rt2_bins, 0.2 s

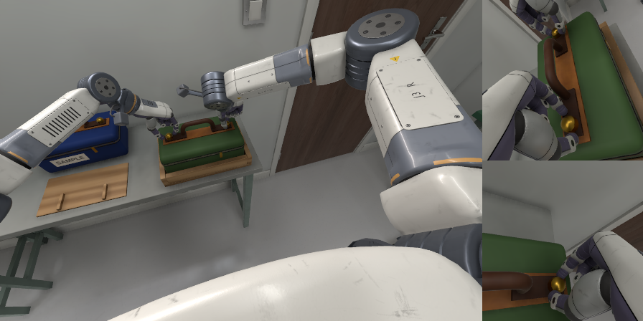R 628 -127 157, 0 1 -100, 86 -51 0, 8, tips 15 30 124, 16 62 125, 6 43 73, -10 41 65, -21 39 58. L 629 73 159, 0 0 -100, -23 97 0, 15, tips 15 -26 124, 15 -68 125, 6 -44 63, -10 -42 57, -22 -42 52. Base. Camera 120 -21 633, 56 -18 -81, -30 -95 0

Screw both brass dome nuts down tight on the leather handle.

0 127 128 128 127 128 58 255 128 130 128 128 126 128 128 128 127 128 128 127 128 129 127 128 128 128 129 128 192 212 128 129 128 128 127 128 128 128 132 128 129 131 128 129 131 128 128 128
